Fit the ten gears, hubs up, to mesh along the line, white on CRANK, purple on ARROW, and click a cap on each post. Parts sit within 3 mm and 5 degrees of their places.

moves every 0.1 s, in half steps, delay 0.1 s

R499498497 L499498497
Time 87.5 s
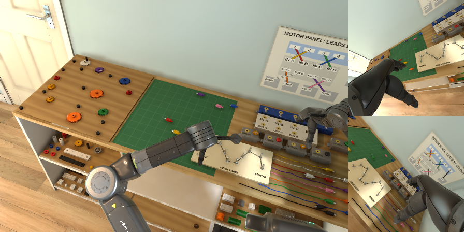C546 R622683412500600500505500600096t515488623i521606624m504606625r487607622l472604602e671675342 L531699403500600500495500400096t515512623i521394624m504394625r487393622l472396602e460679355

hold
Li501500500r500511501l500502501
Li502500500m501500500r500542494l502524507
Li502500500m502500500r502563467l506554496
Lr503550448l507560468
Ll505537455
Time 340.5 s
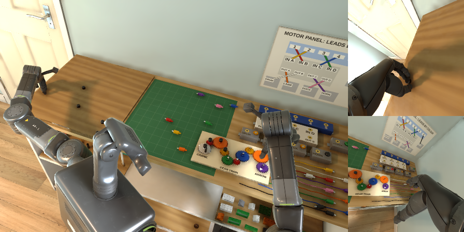C546 R591683395500600500575500566096t515488623i521606624m504606625r487607622l472604602e575676311 L335759542500600500543500410016t515469624i524437625m506438625r490460566l479461559e357708442

Lt501492498i499503499m500505498r500500497l500500497
Ll501500497
Lr500500497
L499500497r500500497l501499498
Ll500500498
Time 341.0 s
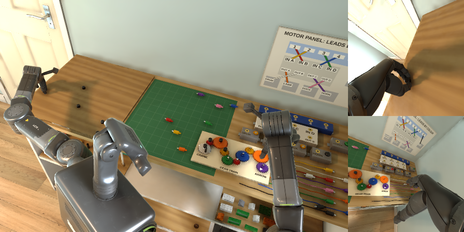C546 R591683395500600500575500566096t515488623i521606624m504606625r487607622l472604602e575676311 L335759542500600500543500410012t515466623i523439625m506439625r490460561l479460555e357708442

Lt500495499i500502500r500500497l500500498
Lr500500497l500500498
hold
Lt500494499m500504499r500499498l500499498
hold
hold
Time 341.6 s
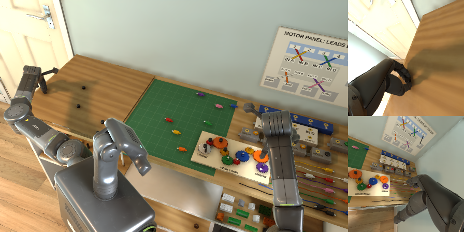C546 R591683395500600500575500566096t515488623i521606624m504606625r487607622l472604602e575676312 L335759542500600500543500410011t515465624i523439625m507439625r491460558l479460552e357708442

Lt500494498i500503499m499505498r499499499l500499499
hold
hold
L499492497t499494498r500498499
L501478498
L509450496500504500500e498500496
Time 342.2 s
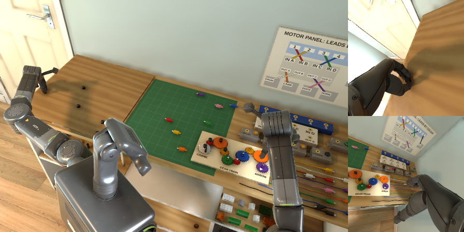C546 R590683395500600500575500566096t515488623i521606624m504606625r487607622l472604602e575676312 L334758542500600500543500410011t515465624i524439625m506439625r490458556l478459551e357708442

L520422494500508500500e499502497
L545412488500514500500e494500491
L573422485500516500500
L599448482500520500500
L613476479500520500500
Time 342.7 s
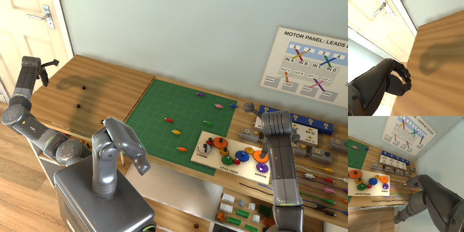C546 R590683395500600500575500566096t515488623i521606624m504606625r487607622l472604602e575676311 L345742540500600500534500406011t515465624i524439625m506439625r490457556l478459551e355708439

L621492477500522500500
L623498474498522499500
L622498475498524499500
L623498474499526497500e502504501
L621498473501526498500e506504509
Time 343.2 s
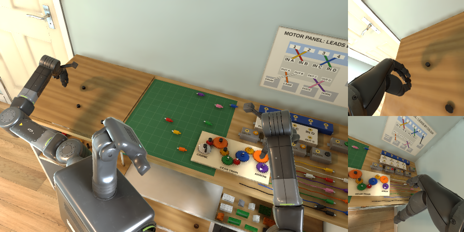C546 R591683395500600500575500566096t515488623i521606624m504606625r487607622l472604602e575676311 L374740535500600500516500401011t515465624i524439625m506439625r490457556l478459551e354708437

L620498471500526500500
L620496471500528500500
L621496470498530499500
L618498466498528499500
L620498464500530500500
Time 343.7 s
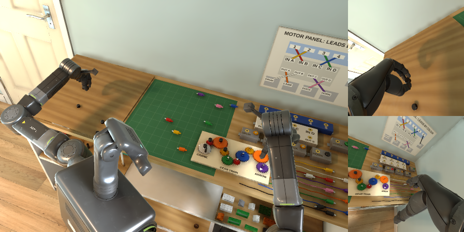C546 R591683395500600500575500566096t515488623i521606624m504606625r487607622l472604602e575676312 L404740528500600500493500400011t515465624i524439625m506439625r490457556l478459551e357707442

L618498463501530498500
L616496462499530497500
L617496460498530499500
L617496458500530500500
L616496455500530500500
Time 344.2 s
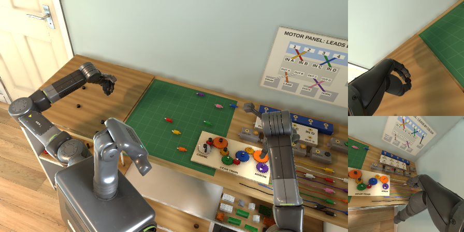C546 R591683395500600500575500566096t515488623i521606624m504606625r487607622l472604602e575676312 L433740520500600500468500405011t515465624i524439625m506439625r490457556l478459551e364704450

L613496453501530498500
L614496451501532498500
L613496448500532500500
L610496446500530500500
L611498445500530500500e559482542
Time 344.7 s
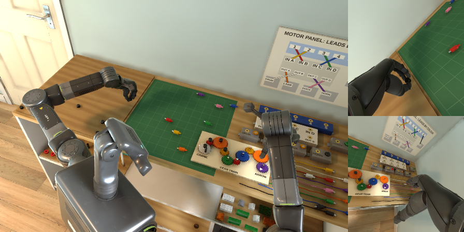C546 R591683395500600500575500566096t515488623i521606624m504606625r487607622l472604602e575676312 L461740509499600500444500417011t515465624i524439625m506439625r490457556l478459551e376701460

L609498443501530498500e564478541
L608496441501530498500e571478538
L606498437498530499500e570482535
L604496436498530499500
L605496434500528500500
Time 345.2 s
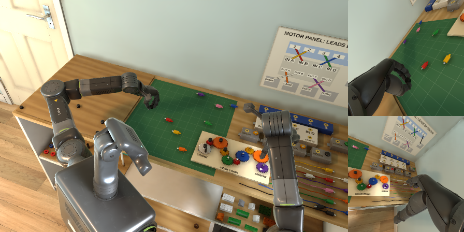C546 R591684395500600500575500566096t515488623i521606624m504606625r487607622l472604602e575676311 L488740495500600500425500434011t515465624i524439625m506439625r490457556l478459551e393696469

L604496433500528500500
L600496431501526498500
L600498428501528498500e592482515
L601498426501526498500
L601496426500526500500
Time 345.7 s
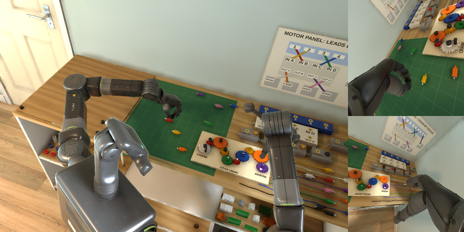C546 R591683395500600500575500566096t515488623i521606624m504606625r487607622l472604602e575676311 L513740479500600500412500453011t515465624i524439625m506439625r490457556l478459551e415692475

L597498424498524499500
L597496424498524499500
L597498422501522498500e602492489
L594498422501520498500e602490481
L592496421501518498500e600494476
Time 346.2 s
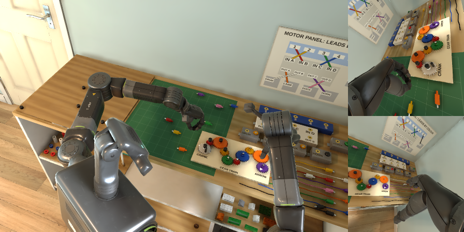C546 R591684395500600500575500566096t515488623i521606624m504606625r487607622l472604602e575676311 L538740461500600500404500471011t515465624i524439625m506439625r490457556l478459551e440691473

L592496421500518500500e600498469
L592498421500514500500e603498461
L590498425501510498500e600496454
L577502430
L562508442
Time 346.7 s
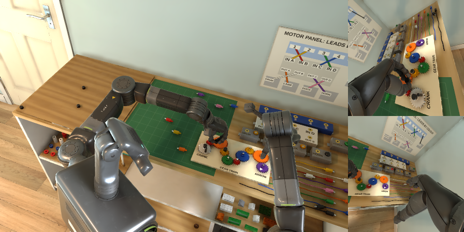C546 R591684395500600500575500566096t515488623i521606624m504606625r487607622l472604602e575676311 L561740442499600500401499483011t515465624i524439625m506439625r490457556l478459551e464690464

L548512457
L533516471
L518518483
L507518493
L501514498
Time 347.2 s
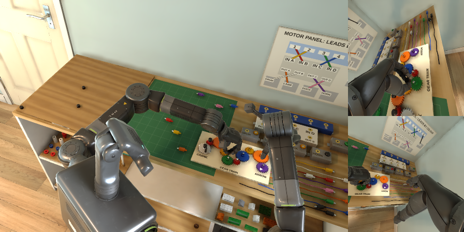C546 R591684395500600500575500566096t515488623i521606624m504606625r487607622l472604602e575676311 L571744434500600500401500483011t515465624i524439625m506439625r490457556l478459551e473693458

L498510499
L496506500
hold
hold
hold
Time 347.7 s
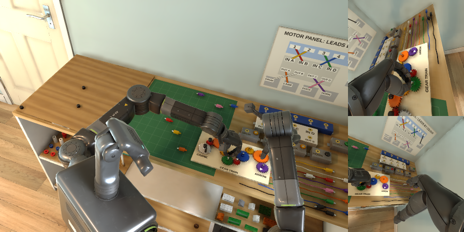C546 R591683395500600500575500566096t515488623i521606624m504606625r487607622l472604602e575676311 L571747434500600500401500483011t515465624i524439625m506439625r490457556l478459551e473694459

Lt500493498i499501500m500505498
hold
hold
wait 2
L496498502
L494498501
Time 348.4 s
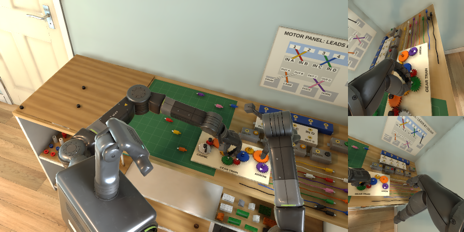C546 R591684395500600500575500566096t515488623i521606624m504606625r487607622l472604602e575676311 L571746434500600500401500483011t515465624i523439625m506439625r490457556l478459551e472694459

L494498501
hold
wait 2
L497508501496500500500
L497518501494500498500
L496520502494500498500
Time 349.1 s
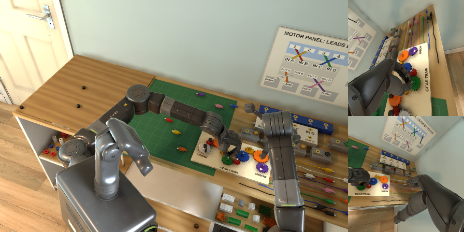C546 R591683395500600500575500566096t515488623i521606624m504606625r487607622l472604602e575676311 L570748434500600499401500483011t515465624i523439625m506439625r490457556l478459551e472695459

L497514501
L498510499
L498508499
L497508501
L497506501
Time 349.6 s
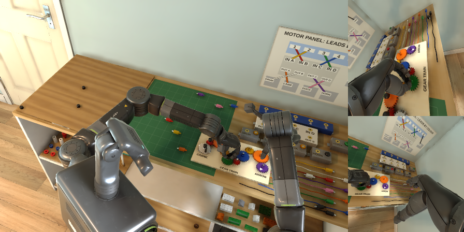C546 R591683395500600500575500566096t515488623i521606624m504606625r487607622l472604602e575676311 L570751434501600497401500483011t515465624i523439625m506439625r490457556l478459551e472697460

L496504500
L496502500
hold
hold
hold
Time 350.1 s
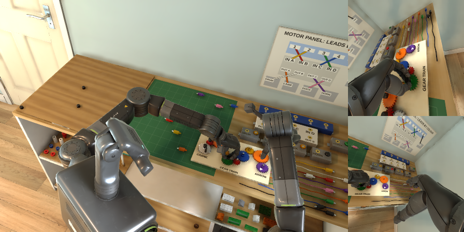C546 R591684395500600500575500566096t515488623i521606624m504606625r487607622l472604602e575676311 L570752434501600497401500483011t515465624i523438625m506439625r490457556l478459551e472698460

Lt500497499i500501500m500503499
Lt500501500i500501500m500501500
Li500499500m500499500
L497496501t500502500i500498500m500498500
L497490501t500502500i500497500m500498500e501490498
L498482499
L503476499502500497500t500502500i500499500r500500501l500500501
L509474501503500492500t500502500m500499500r500500503l500500503
